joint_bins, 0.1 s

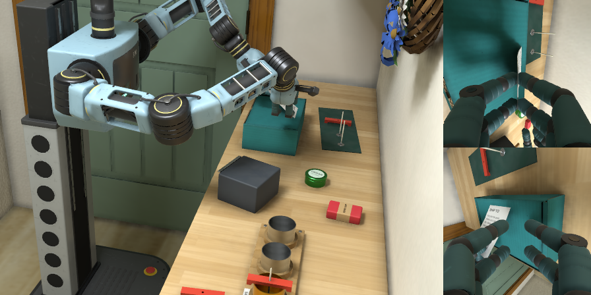R joints 88 21 -71 72 -74 72 -35, 565 39 152, 7 66 -75, -7 -74 -66, 17, tips 19 -17 131, 19 16 131, -19 17 131, -19 -17 131. L joints 129 56 -116 131 -113 66 79, 508 160 148, 71 -7 -70, 71 -1 71, 0, tips 19 6 131, 19 -5 131, -19 -5 130, -19 7 130. Torso joints 584. Base. Camera 673 -1438 785, -17 87 -47, 98 21 5

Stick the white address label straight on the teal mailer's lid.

128 118 126 121 126 125 129 40 128 128 128 128 128 128 128 128 128 128 128 128 126 129 126 132 122 128 133 0 128 128 128 128 128 128 128 128 128 128 128 128 128 128 128 128
